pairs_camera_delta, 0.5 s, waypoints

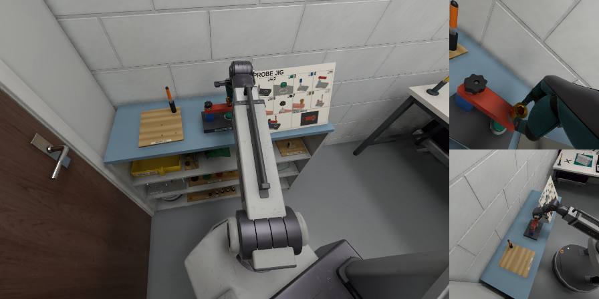R 24 -247 850, 0 59 81, -17 -80 58, 7, tips 15 29 121, 15 69 123, 7 33 70, -8 29 64, -17 31 57. Camera 690, 0 -59 -81

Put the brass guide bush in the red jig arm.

position x=+3 y=+8 z=+5 rotation rx=+1.4 ry=-1.2 rz=+0.5 grip=-7 thumb thumb_x=+1 thumb_y=+15 thumb_z=-5 index index_x=+2 index_y=-15 index_z=-3 middle middle_x=+0 middle_y=+0 middle_z=+0 ring ring_x=+0 ring_y=+0 ring_z=-1 little little_x=+1 little_y=+0 little_z=+1
